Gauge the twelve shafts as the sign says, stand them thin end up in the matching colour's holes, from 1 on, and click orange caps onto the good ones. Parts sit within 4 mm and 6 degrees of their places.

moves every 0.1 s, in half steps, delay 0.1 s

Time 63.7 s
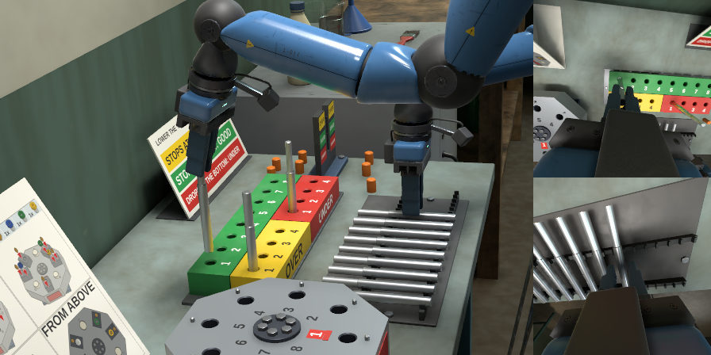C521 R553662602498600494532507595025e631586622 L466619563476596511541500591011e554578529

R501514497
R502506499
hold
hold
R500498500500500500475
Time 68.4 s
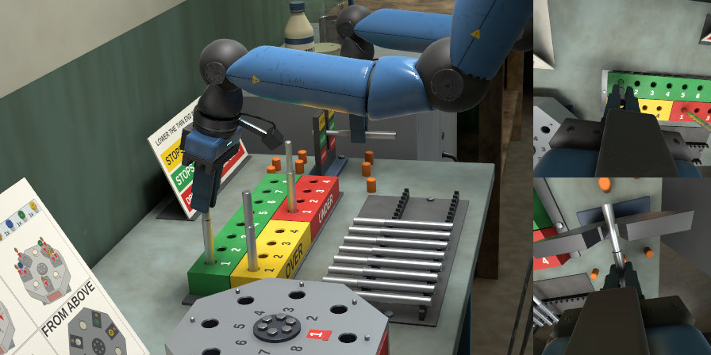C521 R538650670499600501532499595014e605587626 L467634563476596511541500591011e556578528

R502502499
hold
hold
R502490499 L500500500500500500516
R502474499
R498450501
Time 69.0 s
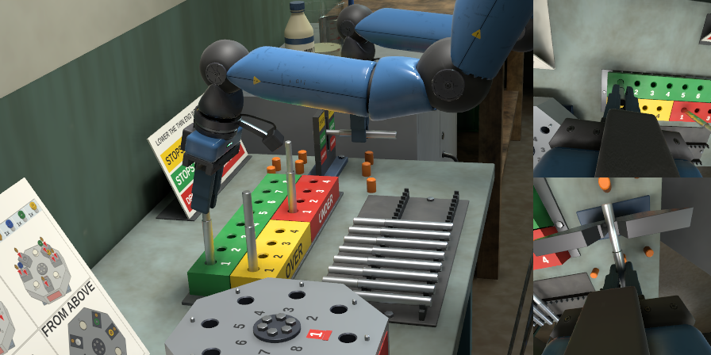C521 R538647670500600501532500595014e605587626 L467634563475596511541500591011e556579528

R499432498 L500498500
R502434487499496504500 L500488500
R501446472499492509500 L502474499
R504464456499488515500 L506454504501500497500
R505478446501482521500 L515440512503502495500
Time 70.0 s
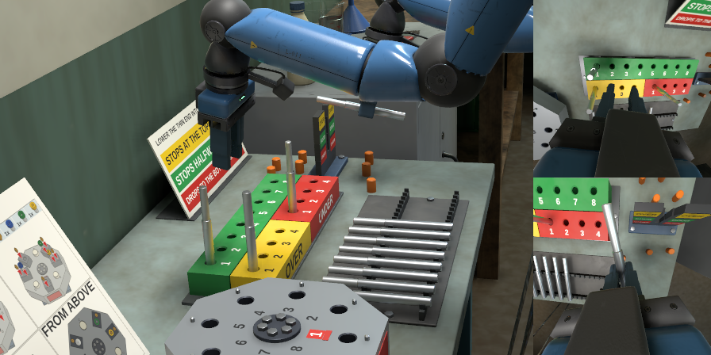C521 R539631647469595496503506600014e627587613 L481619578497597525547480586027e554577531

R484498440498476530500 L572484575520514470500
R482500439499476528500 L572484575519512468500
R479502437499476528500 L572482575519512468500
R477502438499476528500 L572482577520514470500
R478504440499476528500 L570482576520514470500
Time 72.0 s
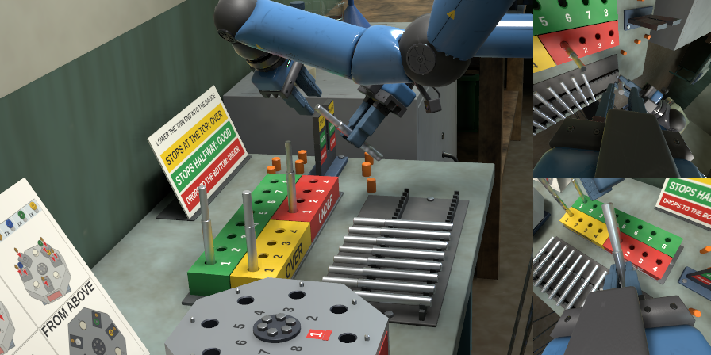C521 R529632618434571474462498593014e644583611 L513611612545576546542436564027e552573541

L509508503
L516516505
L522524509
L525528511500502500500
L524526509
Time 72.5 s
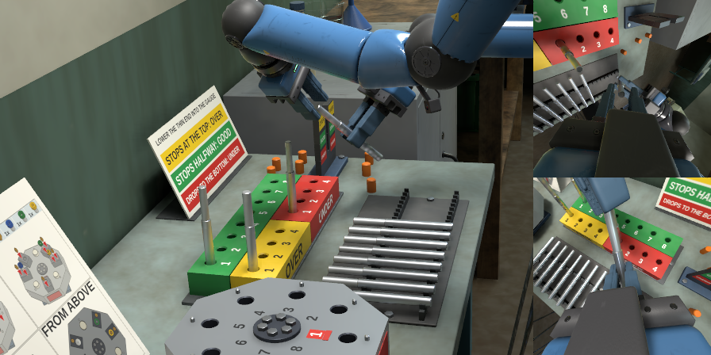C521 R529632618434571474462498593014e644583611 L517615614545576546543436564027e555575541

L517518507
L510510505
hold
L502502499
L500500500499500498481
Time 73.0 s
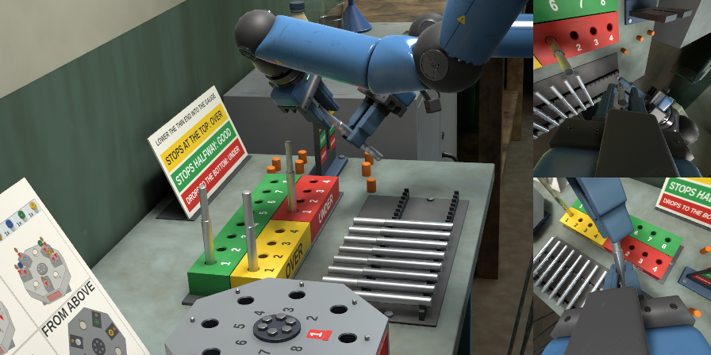C521 R529632618434571474462498593014e644583611 L520619615546576546543436564027e557576540

hold
hold
hold
hold
hold
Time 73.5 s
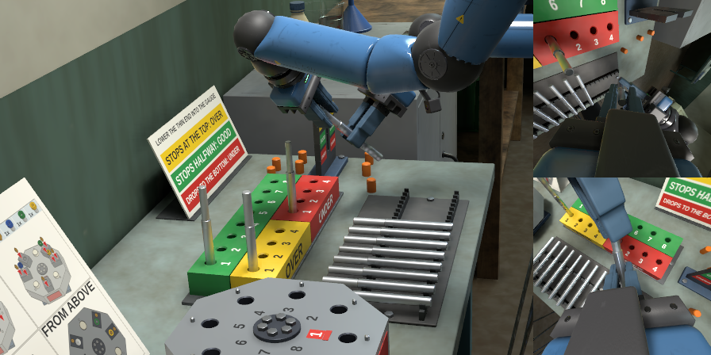C521 R529632618434571474462498593014e644583611 L520619615546576545542436564011e557576541

R500500500500500500520
hold
L502498499500500500496
L502498499
hold
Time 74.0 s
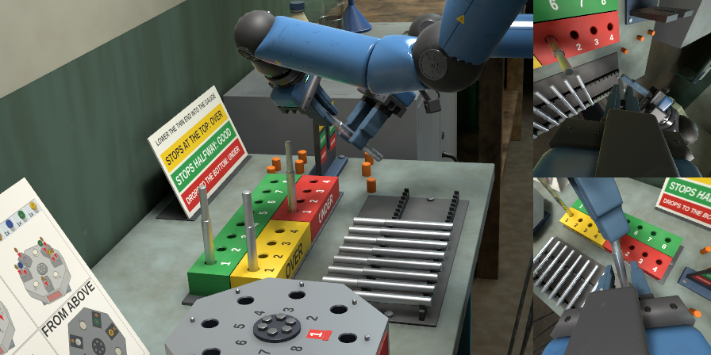C521 R528632618434571474462498593034e644583611 L520619615546576545543436564011e557576541

hold
R502500499 L497498499
R505504496499502496500 L490500495499498503500
R512508492499506492500 L477502489498496507500
R520516485499512484500 L460504475494496513500
R527524478496518476500 L446504463491494516500
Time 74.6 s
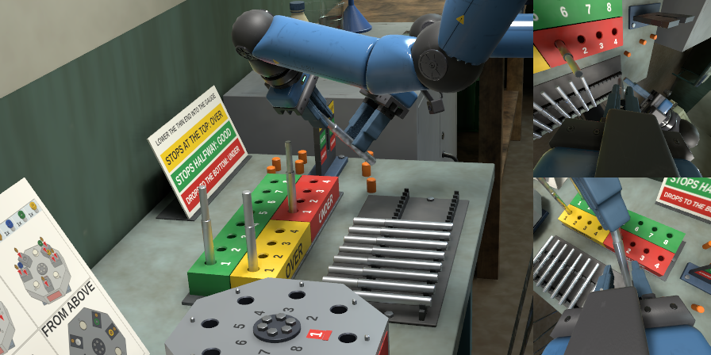C521 R531634616438575477467502594034e645583612 L515620612541580544545441567011e556576540

R530528477495522472500 L444502451489492518500
R532528477497524472500 L446502440488492521500
R534528476497524472500 L453500429488492521500
R535530473494522470500 L460498425487492519500
R535530473494522470500 L459496434487492519500
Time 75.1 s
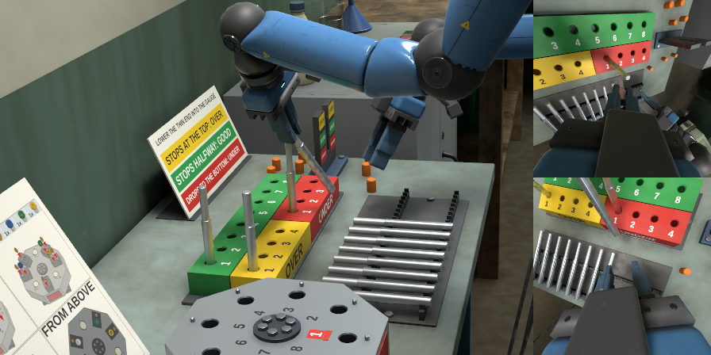C521 R540642610456589485490512599034e645583619 L501621595521591537549458576011e557578534

R533528474496522470500 L453496448487492519500
R531528473496522470500 L444494477488492521500
R528528471494524470500 L437494500488492521500
R523526467495524472500 L436492509488492521500
R520526466497522472500 L437490506488492521500
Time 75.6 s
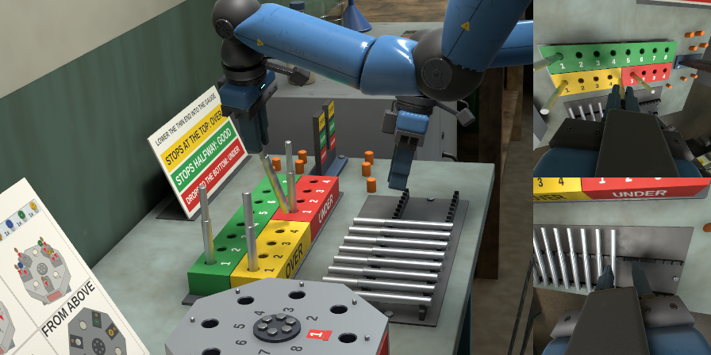C521 R548650601479597489516515598034e639585623 L485620589500596526549477584011e554576535

R516522465495520472500 L444492483488492521500
R512516466494518477500 L452494457488490521500
R509510476497512484500 L461498439488492521500
R506506487499506492500 L466498437489494518500
R503502495 L478498453492494513500
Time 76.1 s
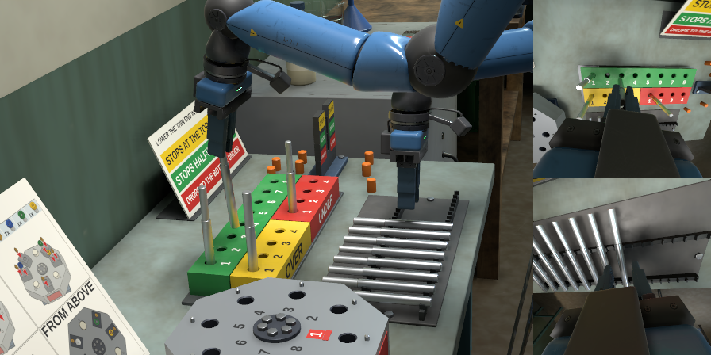C521 R551654594495599488532513594034e630587622 L471619577479597514545497589011e554576534

L486498471494496508500
L494498487
L497498499
hold
L500498500
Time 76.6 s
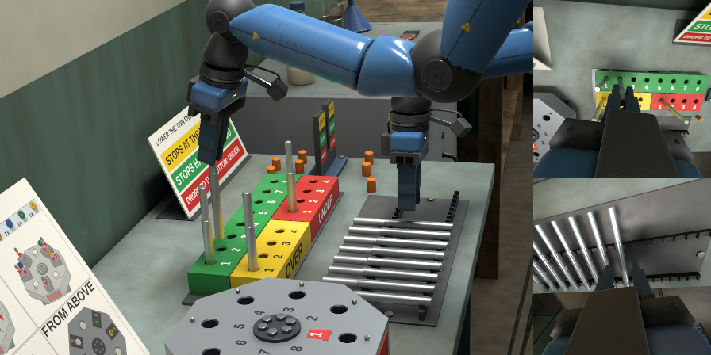C521 R551654594495599488532513594034e630587622 L470619575477597512544500590011e554577533

hold
hold
hold
R502506499500500500491
R501512497
R499522496
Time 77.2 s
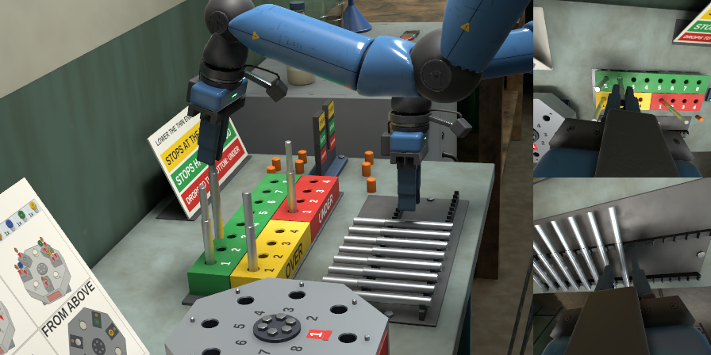C521 R551655594495599488532513594034e630587622 L470619575477597512544500590011e554577533

R499532496
R501536496
R500536494
R501526496
R499514498
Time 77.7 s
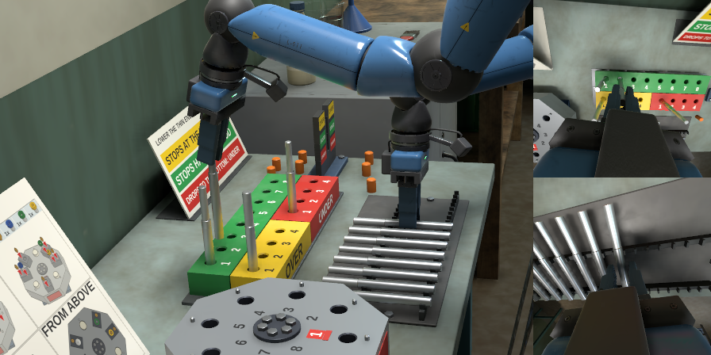C521 R551664593495599488532513594025e628587622 L470619574477597512544500590011e554577533

hold
hold
R502500499499500498475
hold
hold
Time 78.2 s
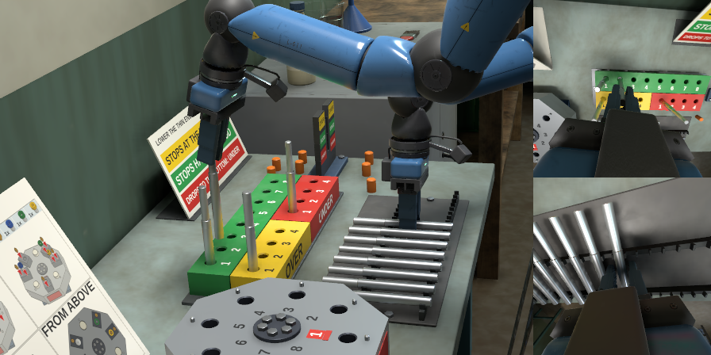C521 R551665593496599487532513594025e627587622 L470619575477597512544500590011e554577533

hold
hold
hold
R500498500
R500490500
R501478502
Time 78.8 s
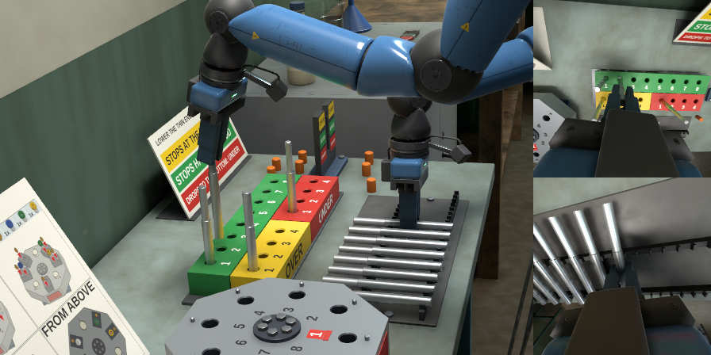C521 R551665593496599487532513594014e627587622 L470619575477597512544500590011e554577533

R501464515
R498452532
R496450556503500501500
R494454578506500498500
R494456590506500498500
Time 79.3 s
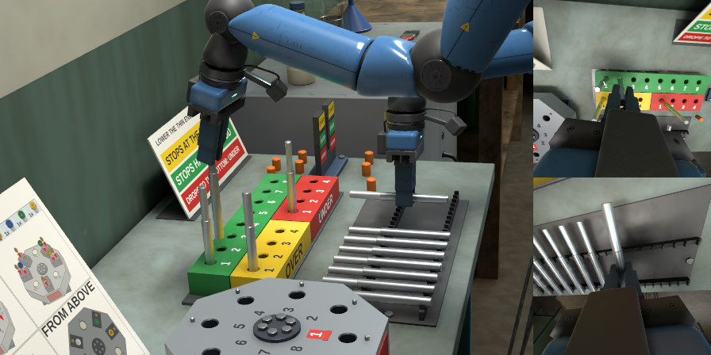C521 R550653605497599489532512594014e631586620 L470619575477597512544500590011e554577533

R493456593506500498500
R494458595506500498500
R492458596506500500500
R494458595506500500500
R494458595506500498500
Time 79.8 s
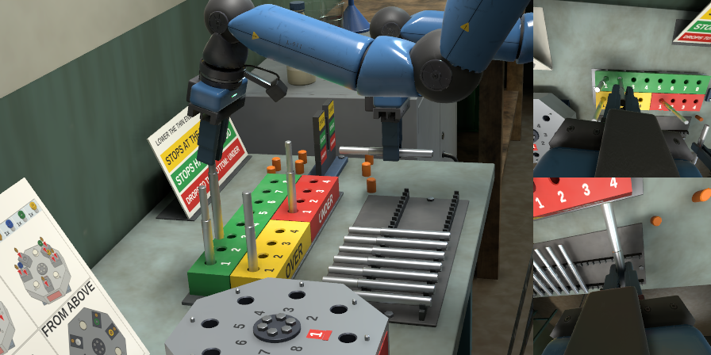C521 R548642630497600493532508595014e627587616 L470619575477597512544500590011e554577533

R493458597506500498500
R491458598506500498500
R486464596506500498500
R481474593506500498500
R473486589506500498500
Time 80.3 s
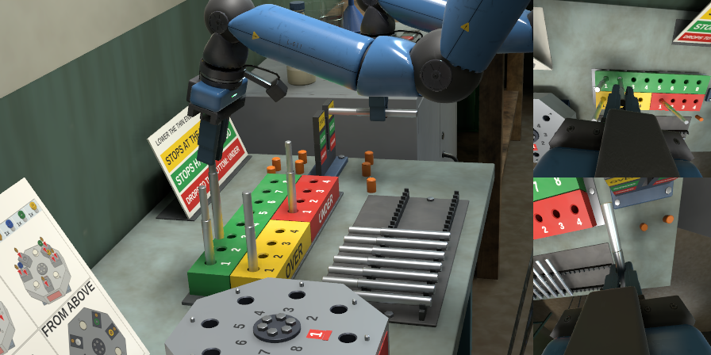C521 R545632656499600497532504595014e614588620 L470619575477597512544500590011e554577533

R466494581506500498500
R471500558
R482500535504500499500
R491500516
hold
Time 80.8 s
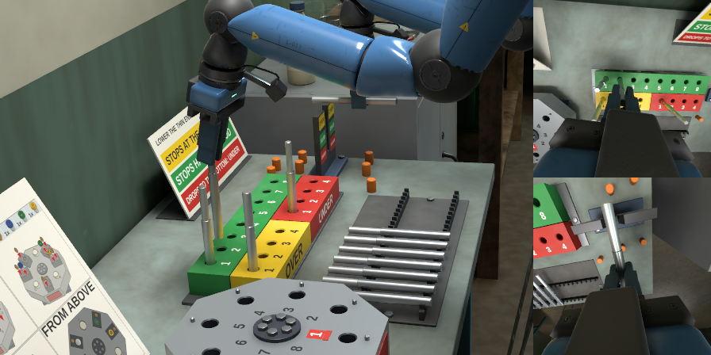C521 R539633670501600500532500595014e604586627 L470619575477597512544500590011e554577533

R502498499501500502500
R502498499
hold
hold
R500502500 L502502499
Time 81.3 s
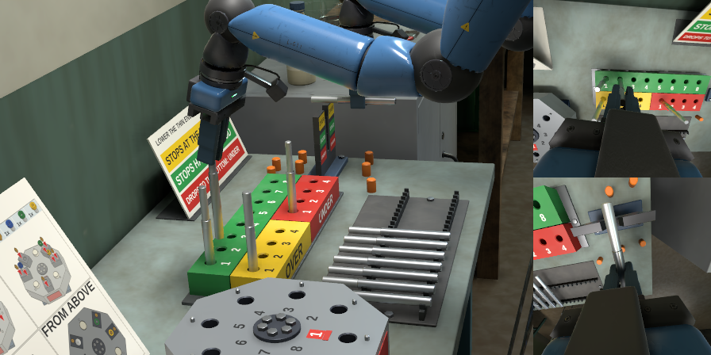C521 R539633670500600500532500595014e605586627 L470619575477597512544500590011e554577533

R499510498 L502508499
R501522497 L502514499
R501530497 L504520499
R500530500 L504522499
R500526500 L502522499
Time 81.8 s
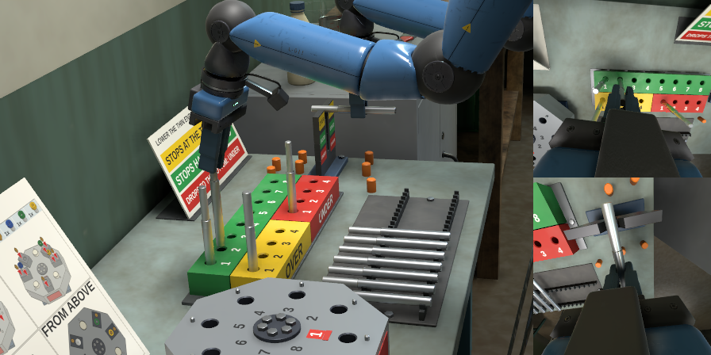C521 R538639670500600500532500595014e605587626 L470624575476596512544500590011e555577532

R502518499 L502526499
R502510499 L502530499500498500500
R500504500 L501532497
L500530500500500500500
L500522500
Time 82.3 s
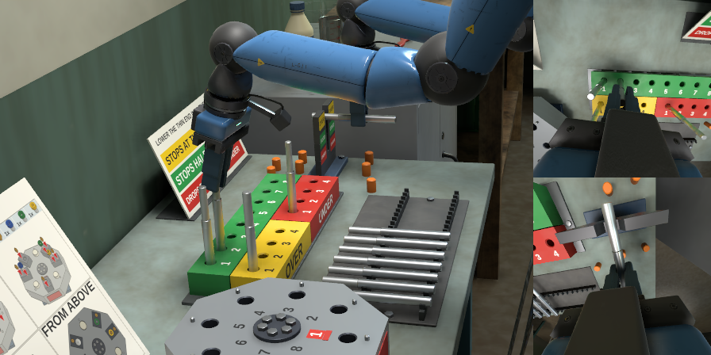C521 R538642670499600500532500595014e606587626 L471632574476596512543500590011e556578532

L500512500
L500504500
hold
hold
R502492499 L500500500500500500516
R501480497
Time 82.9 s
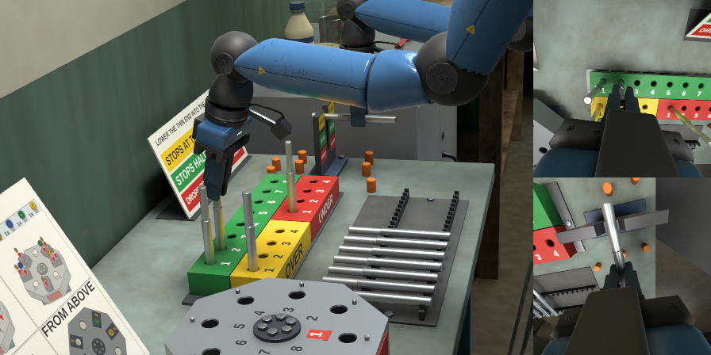C521 R539641670500600500532500595014e606587626 L470634574476596511544500590011e556578532

R499464490501496502500
R501458478500494506500 L500498500
R504466461500490513500 L500490500
R506476447498484520500 L502478499
R506484443500478525500 L504458501
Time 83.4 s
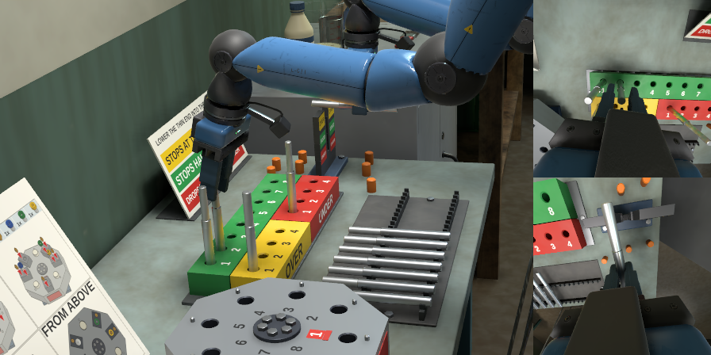C521 R539633661488599499522503598014e612587622 L470631574476596511544500590027e556578532

R506488441501478527500 L511444507503502495500
R501490441499478528500 L524448521506504487500
R497490440499476528500 L539462535511508482500
R493494441498476526500 L553476550515510476500
R488496441499476528500 L561482556516510473500
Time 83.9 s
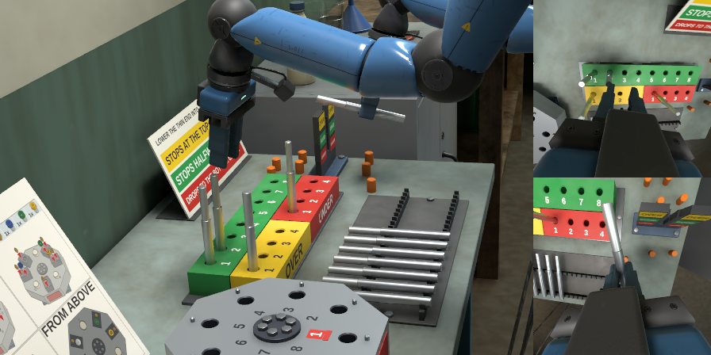C521 R539631646467594494501506600014e629587612 L479620582490597520547487587027e555577534

R483498442499478528500 L563484557518512471500
R480500441499478528500 L565484556518512471500
R478502442499476528500 L565484556518512471500
R478502442499476528500 L563484557520512470500
R478502442499478528500 L563482557520510470500
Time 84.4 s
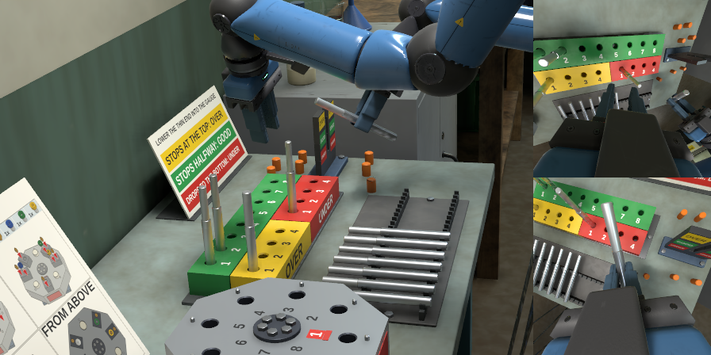C521 R533631630446582484477504597014e639584610 L496616597518592535549460577027e553575537

R479502444498478526500 L563482555518510471500
R483502451499480523500 L560482554516512472500
R487502462499484517500 L556482549516510473500
R492500477499492511500 L541486535513506481500
R497498491499496504500 L523492520507504489500
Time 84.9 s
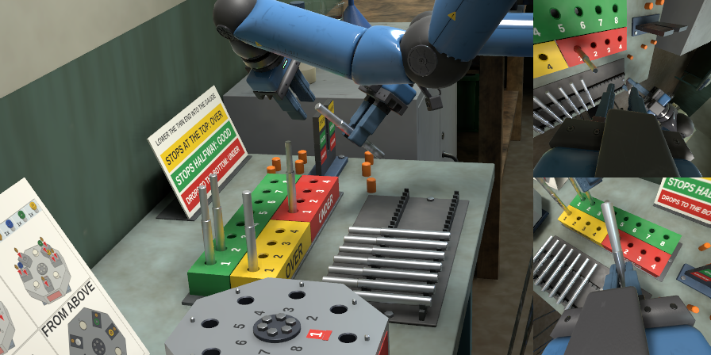C521 R529632618435571474462499593014e644583611 L511612611543578545543439566027e553574540

L511496509504504494500
L505498503
hold
L500500500
hold
hold
